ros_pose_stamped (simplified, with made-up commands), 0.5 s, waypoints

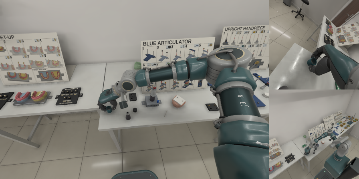R 442 97 24, 0 5 -100, 8 100 5, 27, tips 15 27 125, 24 68 125, 6 69 125, -10 40 66, -21 39 60. Base. Head -6 49. Camera 131 -10 520, 65 -6 -75, -10 -100 0
pose: {position: {x: 0.4419, y: 0.0969, z: 0.0243}, orientation: {x: 0.041, y: 0.999, z: 0.026, w: 0.001}}
gripper: {position: 0.0268}
thumb: {thumb_x: 0.0154, thumb_y: 0.0266, thumb_z: 0.1246}
index: {index_x: 0.0235, index_y: 0.0678, index_z: 0.1253}
middle: {middle_x: 0.0060, middle_y: 0.0690, middle_z: 0.1250}
ring: {ring_x: -0.0099, ring_y: 0.0402, ring_z: 0.0660}
little: {little_x: -0.0213, little_y: 0.0391, little_z: 0.0596}
base: {forward: 0.0000, left: 0.0000, turn_left: 0.000}
head: {pan: -0.098, tilt: 0.851}

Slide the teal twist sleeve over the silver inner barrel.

pose: {position: {x: 0.4420, y: 0.0971, z: 0.0245}, orientation: {x: 0.042, y: 0.999, z: 0.026, w: 0.002}}
gripper: {position: 0.0209}
thumb: {thumb_x: 0.0151, thumb_y: 0.0311, thumb_z: 0.1234}
index: {index_x: 0.0238, index_y: 0.0647, index_z: 0.1252}
middle: {middle_x: 0.0060, middle_y: 0.0623, middle_z: 0.1256}
ring: {ring_x: -0.0101, ring_y: 0.0402, ring_z: 0.0653}
little: {little_x: -0.0206, little_y: 0.0386, little_z: 0.0596}
